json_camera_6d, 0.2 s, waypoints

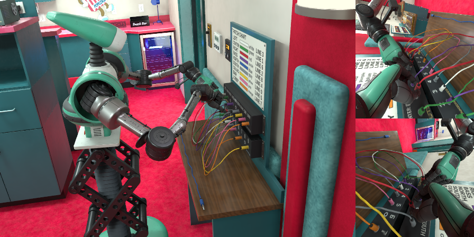R 212 -40 1474, 75 55 37, -15 -40 90, 1, tips 15 36 124, 17 59 126, 6 45 63, -10 43 56, -22 42 51. L 192 -96 1571, 74 57 37, -14 -40 91, 1, tips 15 -36 124, 17 -59 126, 7 -45 63, -10 -43 56, -22 -42 51. Base. Camera 1638, -8 -91 -41
{"right": {"position": [0.212, -0.040, 1.474], "rotation": [-0.649, 0.731, 0.213, -0.151, -0.398, 0.905], "gripper": 0.001, "thumb": [0.015, 0.036, 0.124], "index": [0.017, 0.059, 0.126], "middle": [0.006, 0.045, 0.063], "ring": [-0.010, 0.043, 0.056], "little": [-0.022, 0.042, 0.051]}, "left": {"position": [0.192, -0.096, 1.571], "rotation": [-0.662, 0.719, 0.211, -0.143, -0.397, 0.906], "gripper": 0.001, "thumb": [0.015, -0.036, 0.124], "index": [0.017, -0.059, 0.126], "middle": [0.007, -0.045, 0.063], "ring": [-0.010, -0.043, 0.056], "little": [-0.022, -0.042, 0.051]}, "base": [0.000, 0.000, 0.000]}

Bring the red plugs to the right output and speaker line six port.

{"right": {"position": [0.220, -0.013, 1.487], "rotation": [-0.654, 0.718, 0.240, -0.110, -0.404, 0.908], "gripper": 0.000, "thumb": [0.018, 0.049, 0.120], "index": [0.018, 0.046, 0.122], "middle": [0.006, 0.045, 0.063], "ring": [-0.010, 0.044, 0.056], "little": [-0.022, 0.042, 0.051]}, "left": {"position": [0.199, -0.090, 1.575], "rotation": [-0.659, 0.722, 0.211, -0.142, -0.395, 0.908], "gripper": 0.000, "thumb": [0.017, -0.046, 0.121], "index": [0.017, -0.048, 0.123], "middle": [0.007, -0.045, 0.063], "ring": [-0.011, -0.043, 0.057], "little": [-0.022, -0.041, 0.052]}, "base": [0.000, 0.000, 0.000]}
